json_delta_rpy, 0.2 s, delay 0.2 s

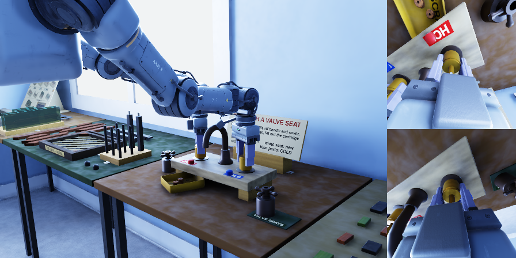R 642 -115 106, 0 0 -100, -33 -94 0, 41. L 640 95 107, 0 0 -100, 63 77 0, 41. Base. Camera -298 -852 496, 67 70 -23, 72 -70 -4

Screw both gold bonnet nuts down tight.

{"right": {"grip": 0.60}, "left": {"grip": 0.59}}
